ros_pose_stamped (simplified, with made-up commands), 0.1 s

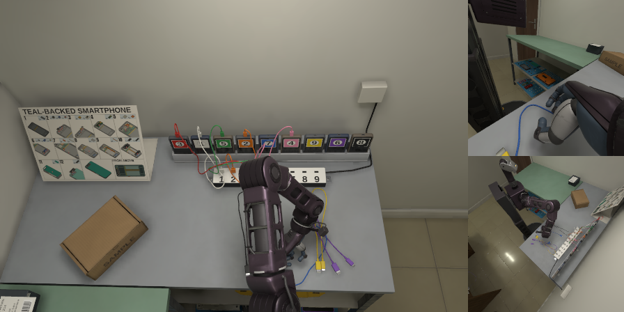R 51 -354 45, -35 40 -85, 75 66 0, 13, tips 14 22 91, 14 57 91, 5 37 62, -8 34 56, -18 33 50. Base. Camera 39 -13 1240, 22 -47 -85, -95 -30 -8
pose: {position: {x: 0.0508, y: -0.3538, z: 0.0445}, orientation: {x: -0.398, y: -0.875, z: -0.114, w: 0.252}}
gripper: {position: 0.0128}
thumb: {thumb_x: 0.0140, thumb_y: 0.0216, thumb_z: 0.0906}
index: {index_x: 0.0142, index_y: 0.0570, index_z: 0.0914}
middle: {middle_x: 0.0053, middle_y: 0.0368, middle_z: 0.0623}
ring: {ring_x: -0.0083, ring_y: 0.0338, ring_z: 0.0556}
little: {little_x: -0.0179, little_y: 0.0328, little_z: 0.0497}
base: {forward: 0.0000, left: 0.0000, turn_left: 0.000}

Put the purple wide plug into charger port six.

pose: {position: {x: 0.0484, y: -0.3516, z: 0.0313}, orientation: {x: -0.396, y: -0.873, z: -0.121, w: 0.259}}
gripper: {position: 0.0131}
thumb: {thumb_x: 0.0140, thumb_y: 0.0217, thumb_z: 0.0906}
index: {index_x: 0.0140, index_y: 0.0573, index_z: 0.0913}
middle: {middle_x: 0.0053, middle_y: 0.0369, middle_z: 0.0624}
ring: {ring_x: -0.0084, ring_y: 0.0341, ring_z: 0.0548}
little: {little_x: -0.0171, little_y: 0.0325, little_z: 0.0492}
